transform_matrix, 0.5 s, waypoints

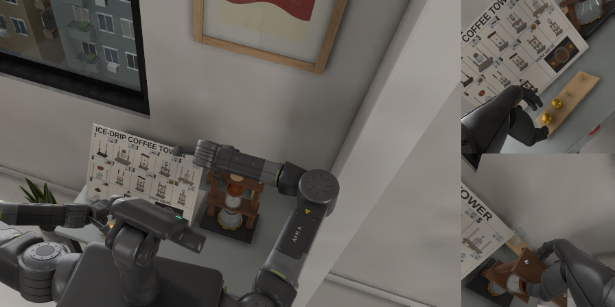R 509 -66 1040, 0 -22 -98, 100 -9 2, 52, tips 15 13 124, 24 81 125, 6 81 125, -10 43 56, -22 42 51. L 362 290 798, 0 0 -100, -96 28 0, 40, tips 14 -19 124, 24 -74 126, 6 -74 125, -10 -41 66, -22 -39 59. Base. Camera -253 -151 2037, 64 6 -76, 20 -98 9
right matrix: 0.096 0.995 -0.002 0.509 0.972 -0.094 -0.217 -0.066 -0.216 0.019 -0.976 1.040; gripper: 0.052; thumb: 0.015 0.013 0.124; index: 0.024 0.081 0.125; middle: 0.006 0.081 0.125; ring: -0.010 0.043 0.056; little: -0.022 0.042 0.051
left matrix: -0.276 -0.961 0.000 0.362 -0.961 0.276 -0.004 0.290 0.004 -0.002 -1.000 0.798; gripper: 0.040; thumb: 0.014 -0.019 0.124; index: 0.024 -0.074 0.126; middle: 0.006 -0.074 0.125; ring: -0.010 -0.041 0.066; little: -0.022 -0.039 0.059
base: 0.000 0.000 0.000

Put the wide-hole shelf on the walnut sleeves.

right matrix: 0.096 0.995 -0.001 0.509 0.971 -0.094 -0.218 -0.067 -0.217 0.020 -0.976 1.032; gripper: 0.037; thumb: 0.017 0.040 0.119; index: 0.023 0.066 0.123; middle: 0.006 0.067 0.122; little: -0.021 0.042 0.051
left thumb: 0.015 -0.019 0.124; ring: -0.010 -0.041 0.065
